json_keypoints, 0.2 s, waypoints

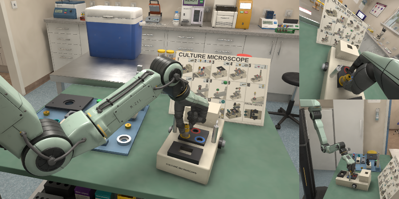R 442 -513 118, -1 -1 -100, 58 -82 0, 10, tips 18 35 149, 21 74 151, 8 54 84, -14 50 74. Camera -233 -367 561, 89 -2 -45, -1 -100 3
{"arm": {"points": [442.5, -512.3, 238.3, 433.0, -500.7, 118.3, 450.6, -525.5, 118.3], "thumb": [18.5, 34.7, 149.2], "index": [21.2, 74.4, 150.7], "middle": [8.2, 54.1, 84.0], "ring": [-14.2, 50.5, 74.1]}}

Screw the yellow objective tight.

{"arm": {"points": [443.2, -511.6, 238.6, 432.2, -497.7, 118.5, 452.8, -526.9, 118.6], "thumb": [18.0, 31.2, 148.7], "index": [22.7, 78.4, 150.2], "middle": [8.1, 54.0, 83.6], "ring": [-14.2, 50.5, 73.8]}}
